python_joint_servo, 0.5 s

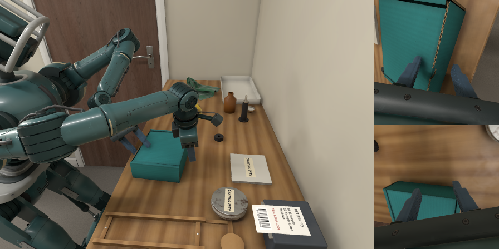R joints 108 15 -106 60 -62 77 34, 591 -49 108, 7 25 -96, 14 -96 -24, 58. L joints 121 16 -115 128 -111 69 21, 403 22 56, 57 -6 -82, -81 9 -58, 56. Torso joints 301. Base. Camera 635 -630 539, -8 86 -50, 100 8 -2
right.servo_j([1.880, 0.258, -1.845, 1.039, -1.075, 1.336, 0.593])
right.gripper.move(0.058)
left.servo_j([2.111, 0.286, -2.002, 2.231, -1.943, 1.211, 0.365])
left.gripper.move(0.056)
torso.move(0.301)
base.move(0.000, 0.000, 0.000)

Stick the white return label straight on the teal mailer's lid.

right.servo_j([1.918, 0.282, -1.890, 1.028, -1.220, 1.345, 0.287])
left.servo_j([2.181, 0.359, -1.942, 2.209, -1.798, 1.185, 0.235])
